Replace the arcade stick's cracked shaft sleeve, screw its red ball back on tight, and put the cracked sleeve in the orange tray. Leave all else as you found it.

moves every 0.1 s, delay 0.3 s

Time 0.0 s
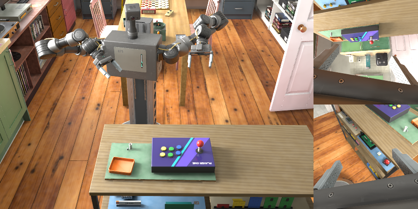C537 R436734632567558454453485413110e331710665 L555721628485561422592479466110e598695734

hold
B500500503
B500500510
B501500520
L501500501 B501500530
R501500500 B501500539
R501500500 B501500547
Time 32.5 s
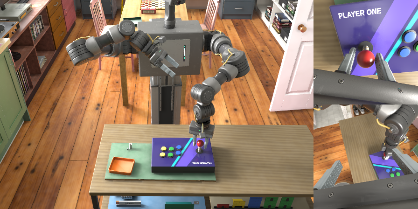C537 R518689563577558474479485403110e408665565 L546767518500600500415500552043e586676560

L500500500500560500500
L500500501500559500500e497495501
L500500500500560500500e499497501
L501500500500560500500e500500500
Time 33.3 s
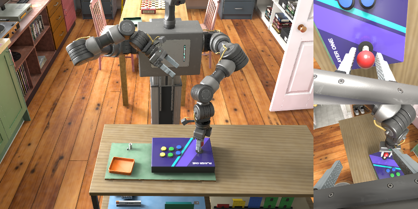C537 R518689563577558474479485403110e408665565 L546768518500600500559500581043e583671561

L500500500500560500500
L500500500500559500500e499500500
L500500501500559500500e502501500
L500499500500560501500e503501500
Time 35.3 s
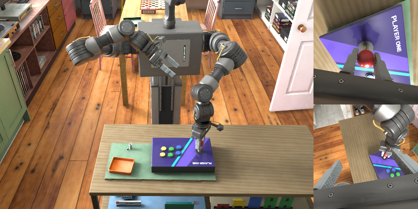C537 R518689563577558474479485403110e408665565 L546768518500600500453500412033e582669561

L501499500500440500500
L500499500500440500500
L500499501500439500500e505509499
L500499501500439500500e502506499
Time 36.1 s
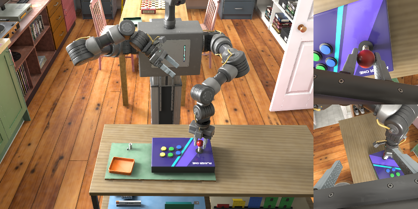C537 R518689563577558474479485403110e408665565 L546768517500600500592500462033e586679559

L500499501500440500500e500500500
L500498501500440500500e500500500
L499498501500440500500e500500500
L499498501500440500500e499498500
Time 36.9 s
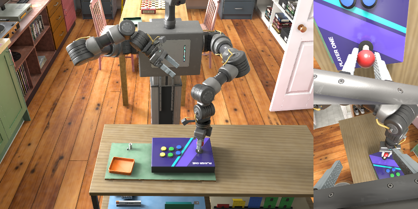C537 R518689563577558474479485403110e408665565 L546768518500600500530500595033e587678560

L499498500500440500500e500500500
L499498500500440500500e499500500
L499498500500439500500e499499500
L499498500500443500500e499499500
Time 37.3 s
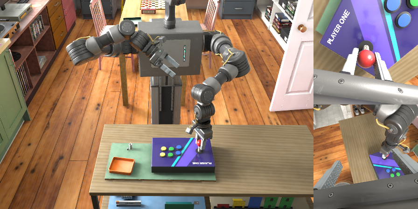C537 R518689563577558474479485403110e408665565 L546768518500600500441500581033e587678560

L499498500500463500500
L500498499500485500500
hold
hold
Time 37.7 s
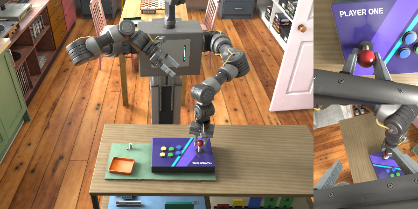C537 R518689563577558474479485403110e408665565 L546767518500600500401500515033e587678559

L500498499500504500510
L500498499500511500500
L500499500500529500500
L500501501500547500500
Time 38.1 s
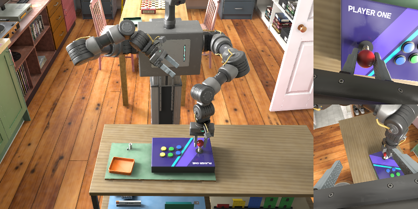C537 R518689563577558474479485403110e408665565 L546767518500600500400500509033e587679559

L500502501500558500500e494487502
L500501500500560500500
L500500500500560500500
L500499500500559500500
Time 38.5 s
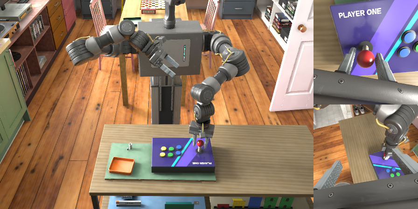C537 R518689563577558474479485403110e408665565 L546767518500600500415500552043e586675560

L500500501500560500500
L500500500500560500500e497498500
L500500501500561500500e501503499
L501500500500560500500
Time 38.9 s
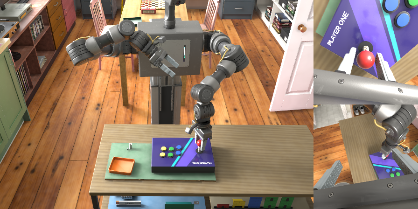C537 R518689563577558474479485403110e408665565 L546768518500600500471500596043e584672561

L501500500500559500500e500500500
L500500500500560500500e500500500
L500500500500560500500e501501500
L500499500500560500500e500500500
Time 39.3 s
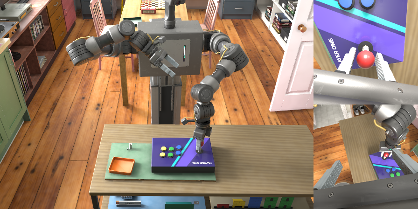C537 R518689563577558474479485403110e408665565 L546768518500600500559500581043e583670561

L500500500500560500500e501501500
L500500500500560500500
L500500500500560500500e500498501
L500499501500561500500e502501500
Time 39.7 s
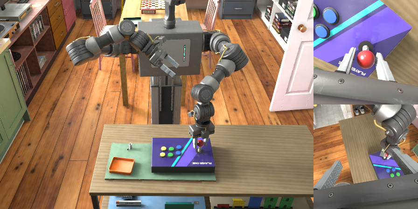C537 R518689563577558474479485403110e408665565 L546768518500600500598500522043e583671561

L500500500500560501500e504502500
L500500500500560500500e500500500
L500500500500560500500e499500500
L500499500500560500500e500500500
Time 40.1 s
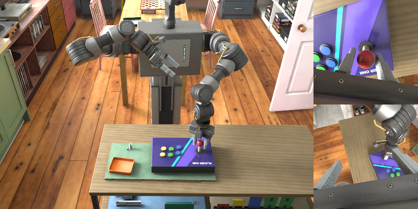C537 R517689563577558474479485403110e408665565 L546767518500600500582500442043e583671561

L500500500500560500500e500500500
L500500500500560500500e500500500
L500500501500560500500
L500500500500556500460
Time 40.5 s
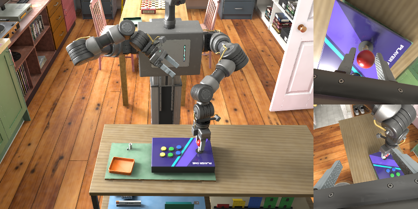C537 R518689563577558474479485403110e408665565 L546768518500600500513500401043e583671561

L500499500500535500460
L500499500500508500460
L500500501500477500460
L500500500500454500500
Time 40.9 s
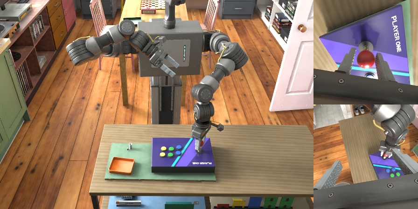C537 R518689563577558474479485403110e408665565 L546768518500600500437500422043e582669561

L500500500500442500500
L500500500500440500500
L500500500500440500500
L500500500500439500500
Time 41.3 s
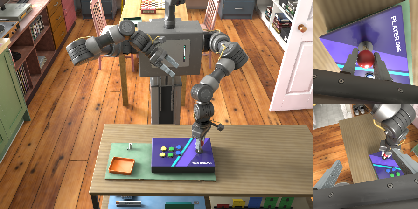C537 R518689563577558474479485403110e408665565 L546767518500600500453500412032e583670561

L500500500500440500500
L500499500500440500500
L500499500500440500500e502506499
L500499500500440500500e500500500
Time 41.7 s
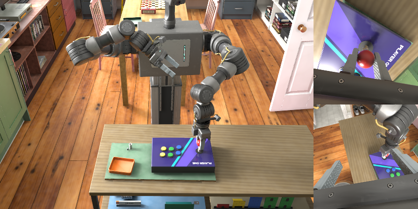C537 R518689563577558474479485403110e408665565 L546767518500600500534500406032e585676560

L500499500499440500500e501495501
L500499500500440500500e501496501
L500499500500440500500e499498500
L500499500500440500500e500500500
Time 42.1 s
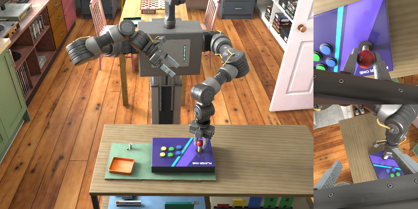C537 R518689563577558474479485403110e408665565 L546767518500600500592500461032e586679559

L500499500500440500500e500500500
L500499500500440500500e500501500
L500499500500439500500e500500500
L500499500500439500500e499499500
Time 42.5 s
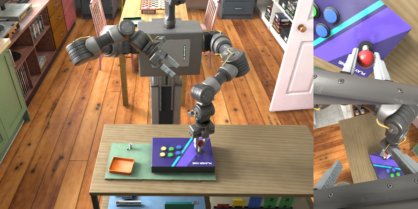C537 R518689563577558474479485403110e408665565 L546767518500600500591500542032e587678560

L500498500500439500500e499498500
L500498500500440500500e499499500
L500498500500440500500e499499500
L500498500500440500500e500500500
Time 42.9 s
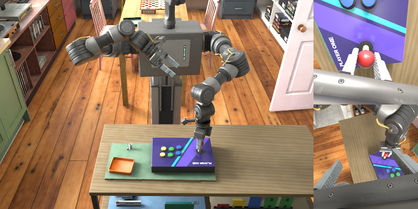C537 R518689563577558474479485403110e408665565 L546767518500600500520500598032e587678560

L500498500500439500500e499499500
L500498500500440500500e500500500
L500498500500440500500e500499500
L500498500500443500500
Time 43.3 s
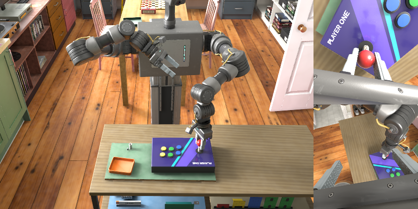C537 R518689563577558474479485403110e408665565 L546767518500600500450500586032e587678560

L500498500500462500500
hold
L500498500500497500500
hold
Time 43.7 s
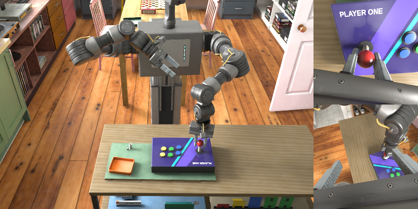C537 R518689563577558474479485403110e408665565 L546767518500600500401500515032e587680559

hold
L500498500500504500511
L500499500500511500500
L500499500500529500500
L500501501500545500500e496487502
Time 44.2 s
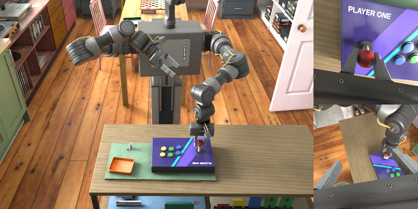C537 R518689563577558474479485403110e408665565 L546767518500600500400500509032e587680559

L500501501500555500500
L500501501500557500500
L499500501500558500500
L500500500500557500500
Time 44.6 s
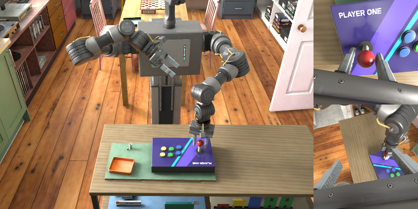C537 R518689563577558474479485403110e408665565 L546767517500600500410500543043e587677560

L500500500500557500500
L500500500500557500500
L500499500500558500500e498496501
L500500501500558500500
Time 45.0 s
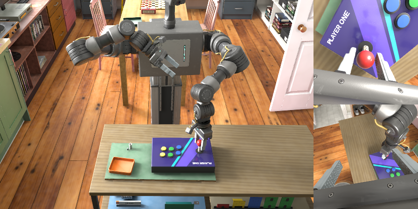C537 R518689563577558474479485403110e408665565 L546767518500600500476500597043e584672561

L501500500500557500500e501500500
L500500500499557500500e501503499
L500500500499557500500e503504499
L500500501500557500500
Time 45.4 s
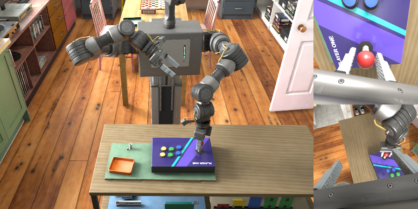C537 R518689563577558474479485403110e408665565 L546767518500600500553500585043e583670561

L500499500500557500500e499499500
L500499500500558500500e500500500
L500500500500557500500e500500500
L500500500500557500500e500500500
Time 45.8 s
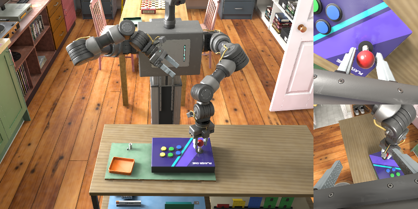C537 R518689563577558474479485403110e408665565 L546767518500600500598500522043e583670561

L500500500500557500500e500501500
L500500500500557500500e500500500
L500500500500558500500e500499500
L500500501500557500500e500499500
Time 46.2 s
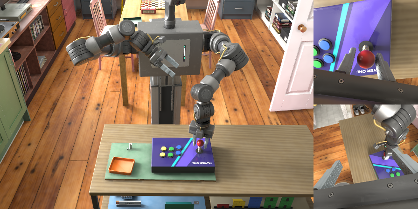C537 R518689563577558474479485403110e408665565 L546767518500600500584500446043e583670561

L500500501500558500500e500500500
L500500500500557500500e500500500
L500499500500558500500e500500500
L500500500500553500460e499500500
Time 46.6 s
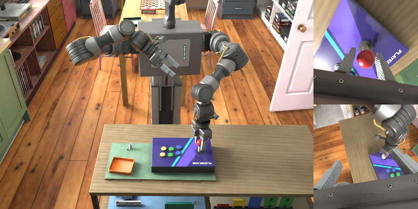C537 R518689563577558474479485403110e408665565 L546767518500600500520500402043e583670561

L500500500500533500460
L500500500500508500460
L500499500500478500461
L500499500500456500500
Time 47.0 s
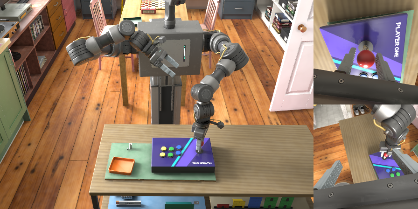C537 R518689563577558474479485403110e408665565 L546767518500600500448500414043e583670561

L500499500500444500500
L500499500500442500500
L500499500500442500500
R500501500500500500497 L500499500500442500500
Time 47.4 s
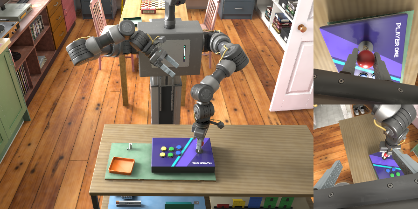C537 R518689563577558474479485403110e408665565 L546767518500600500471500404033e584672561

R500505495503503501500 L500499500500442500500e503508499
R500510489505506502494 L500499500500442500500e501505499
R500516482508510503500 L500499500500443500500e500500500
R499521477511512504495 L500498501500443500500e500499500
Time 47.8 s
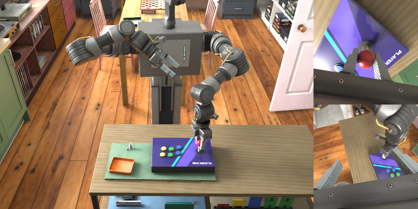C537 R518689562577559474479485403107e408665565 L546767518500600500557500418032e586678560

R498526472513514504500 L500498501500442500500e499499500
R496530469513516505494 L500498501500441500500e500499500
R494533470511516505500 L500498501500442500500e501496501
R492533471510516506494e508499497 L500498501500443500500e500498500
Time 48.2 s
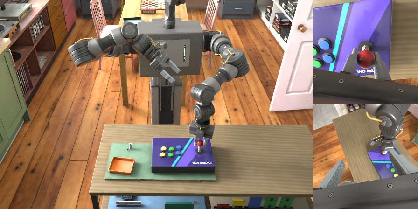C537 R518695556571564472468494405097e411666563 L546767518500600500596500473032e586678559

R489534472510517506500e507497498 L500498501500443500500e500499500
R487533473509517507494e508496498 L500498500500442500500e501500500
R484535473509518507500e509502496 L500498500500441500500e499497501
R482535474508518507494e509501497 L500498500500442500500e500498500
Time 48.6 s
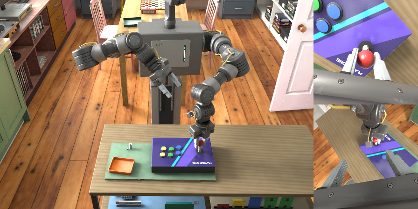C537 R515708544560574469448507415085e415669561 L546767518500600500586500551032e586678560

R479536475507518507500e508496498 L499498500500443500500e499498501
R476536476506518508494e508494499 L499497500500443500500e501500500
R473535476505518509500e509500497 L500497500500443500500e500499500
R470535477505518509495e510502496 L500497500500441500500e500500500
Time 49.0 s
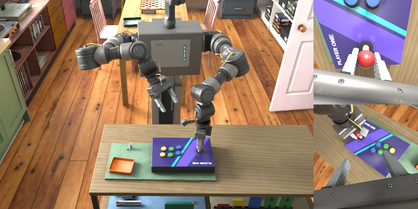C537 R509722533545583467429511431073e418669560 L546767518500600500523500597032e586678560

R470535480504517508500e509505496 L500497500500441500500e500497500
R473534483502515508500e508505496 L500500501500442500500e500500500
R479531488501511506500e507507496 L500500501500442500500e501500501
R486524492501507504500 L500500501500445500500
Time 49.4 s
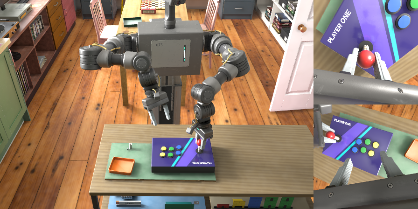C537 R497738522524590465411506454062e422669558 L546766518500600500438500579032e587678560

R493513497 L500500500500464500500
R498504499500501501497 L500500500
R500500500499500500497 L500499500500497500500
hold
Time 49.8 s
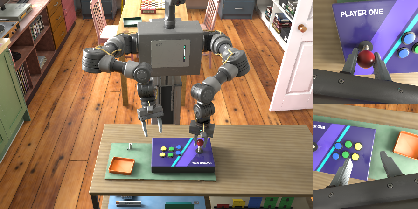C537 R490749517513593465406501467062e424672557 L546766518500600500401500515032e587679559

hold
hold
hold
L500489501
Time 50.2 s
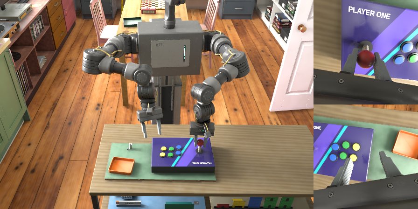C537 R489750517513592464406500467059e424672557 L546766518500600500400500508032e587679559

R501500501 L501478501e501480504
R509500501500498500500 L508472505498502500500e510474506
R520501501500496501500 L516474511496503499500e525475509
R533501500501494501500 L531482518493506499500e546482513
R544502500501492501496 L543491524490508499500e559486518
